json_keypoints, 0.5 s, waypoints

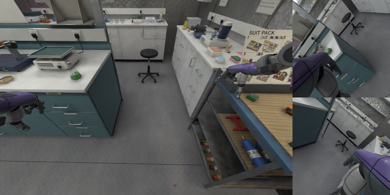R 535 -360 1020, 0 0 -100, 97 26 0, 72, tips 15 -12 123, 15 106 123, 6 44 77, -10 41 66. L 370 379 1019, -1 26 -97, -100 -1 1, 33, tips 15 -14 125, 15 -79 125, 6 -43 74, -10 -40 66. Base. Head 0 45. Camera 166 0 1321, 71 0 -70, 0 -100 0
{"right": {"points": [535.3, -359.7, 1139.9, 490.6, -371.7, 1020.0, 579.4, -348.0, 1019.8], "thumb": [14.7, -11.9, 123.1], "index": [14.9, 106.3, 123.4], "middle": [6.1, 43.8, 76.5], "ring": [-9.8, 40.6, 65.8]}, "left": {"points": [371.4, 347.9, 1135.3, 343.9, 378.9, 1019.7, 396.5, 379.2, 1019.2], "thumb": [14.6, -13.8, 124.7], "index": [15.0, -79.3, 125.1], "middle": [6.5, -43.5, 74.4], "ring": [-9.7, -40.4, 65.9]}, "base": [0.0, 0.0, 0.000], "head": [0.001, 0.780]}

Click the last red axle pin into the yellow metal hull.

{"right": {"points": [526.6, -354.9, 1121.6, 488.5, -364.5, 1002.1, 562.1, -345.5, 1001.2], "thumb": [14.8, -0.5, 124.7], "index": [14.7, 91.9, 124.8], "middle": [6.1, 43.3, 74.9], "ring": [-9.8, 40.5, 65.3]}, "left": {"points": [368.1, 342.9, 1116.1, 339.3, 372.9, 1000.4, 392.5, 373.2, 999.5], "thumb": [14.8, -14.5, 124.7], "index": [15.0, -79.4, 125.0], "middle": [6.5, -43.5, 74.0], "ring": [-9.7, -40.4, 65.6]}, "base": [-0.1, -0.1, 0.000]}
